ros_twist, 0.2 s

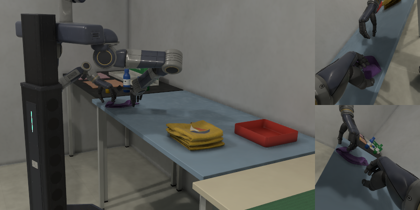R 448 -37 55, 28 32 -91, 60 67 42, 20, tips 15 30 125, 21 64 125, 4 65 125, -13 65 122, -28 67 109. L 432 160 39, 8 -16 -98, -47 87 -17, 46, tips 15 -16 124, 21 -77 126, 4 -77 125, -13 -77 122, -28 -79 109. Base. Camera -1016 -1417 564, 75 61 -25, 64 -77 2

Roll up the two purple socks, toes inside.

right_twist: {linear: {x: 0.000, y: 0.000, z: 0.000}, angular: {x: 0.00, y: 0.00, z: 0.00}}
right_gripper: {position: 0.020}
right_thumb: {thumb_x: 0.000, thumb_y: 0.000, thumb_z: 0.000}
right_index: {index_x: 0.000, index_y: 0.000, index_z: 0.000}
right_middle: {middle_x: 0.000, middle_y: 0.000, middle_z: 0.000}
right_ring: {ring_x: 0.000, ring_y: 0.000, ring_z: 0.000}
right_little: {little_x: 0.000, little_y: 0.000, little_z: 0.000}
left_twist: {linear: {x: 0.012, y: -0.012, z: -0.029}, angular: {x: 0.00, y: 0.00, z: 0.00}}
left_gripper: {position: 0.046}
left_thumb: {thumb_x: 0.000, thumb_y: 0.000, thumb_z: 0.000}
left_index: {index_x: 0.000, index_y: 0.000, index_z: 0.000}
left_middle: {middle_x: 0.000, middle_y: 0.000, middle_z: 0.000}
left_ring: {ring_x: 0.000, ring_y: 0.000, ring_z: 0.000}
left_little: {little_x: 0.000, little_y: 0.000, little_z: 0.000}
cmd_vel: {linear: {x: 0.000, y: 0.000}, angular: {z: 0.00}}
